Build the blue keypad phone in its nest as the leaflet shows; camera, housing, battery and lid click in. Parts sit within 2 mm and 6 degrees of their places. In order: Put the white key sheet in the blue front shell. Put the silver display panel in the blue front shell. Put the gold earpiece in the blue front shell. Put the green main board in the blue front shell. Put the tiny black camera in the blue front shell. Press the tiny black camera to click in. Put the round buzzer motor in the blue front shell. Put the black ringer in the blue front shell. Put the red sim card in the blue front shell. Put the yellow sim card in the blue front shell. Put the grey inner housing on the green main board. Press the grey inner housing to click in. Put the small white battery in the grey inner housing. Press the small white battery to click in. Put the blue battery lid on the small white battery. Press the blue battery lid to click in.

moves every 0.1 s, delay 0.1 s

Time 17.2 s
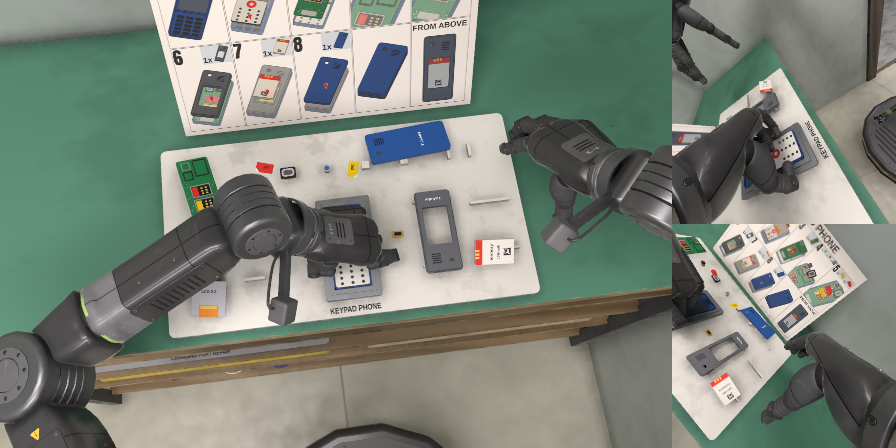C572 R559690324500600500453500588096t515488623i521606624m504606625r487607622l472604602e636665265 L503717304502600494401501485025t517481606i516425608m506456568r490459561l479460555e415688264

Lt500503501i500497500
Lm500500503r500500502l500500502
Lm500500504
Lm500500504
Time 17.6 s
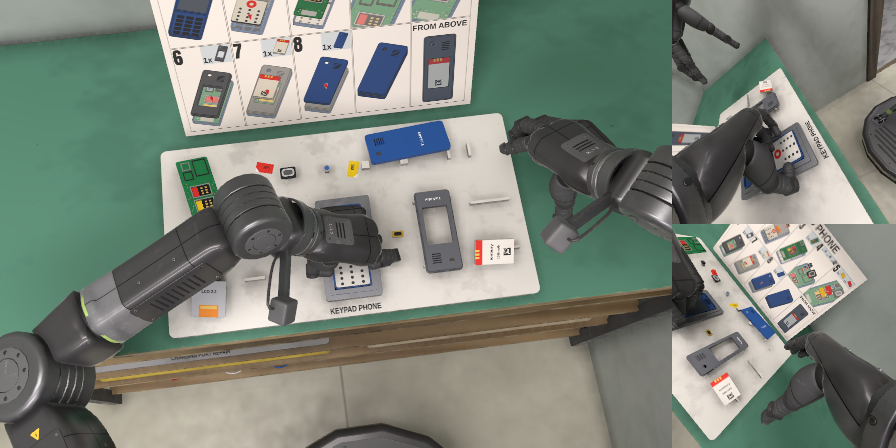C572 R559690324500600500453500588096t515488623i521606624m504606625r487607622l472604602e636665265 L503717304502600494401501485029t516484607i516423608m506456570r490459562l479460556e415688264

Lm500500503r500500502l500500502
Lt499500499
Lr500500502
Ll500501501
Lr500501501
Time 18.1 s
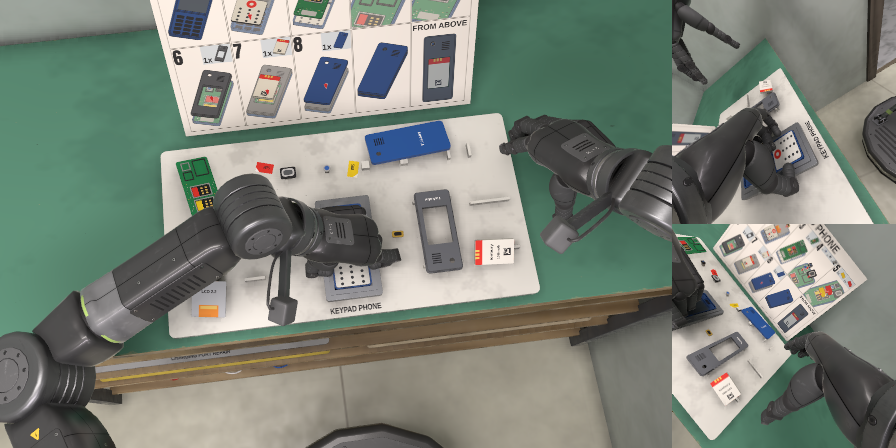C572 R559690324500600500453500588096t515488623i521606624m504606625r487607622l472604602e636665265 L503717304502600494401501485029t516483607i516422608m506457574r490459565l478461559e415688264

L499498499r500501501
L499495499l501500500
L500493499500499500500
L502494498501495500500
L504497496501491500500
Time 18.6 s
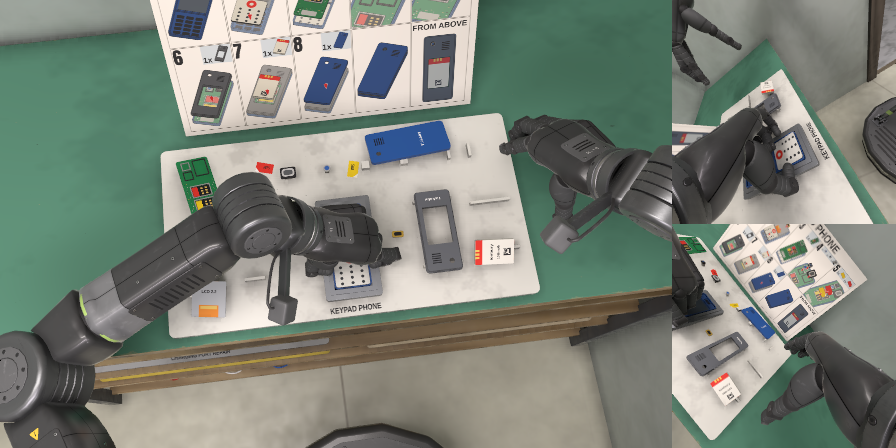C572 R559690324500600500453500588096t515488623i521606624m504606625r487607622l472604602e636665265 L504715303502600495402501483029t516483607i516422608m506457574r490460566l479461559e415687264

L506499495501486499500
L508499494501483499500
L509499493502482499500
L509499493502482500500
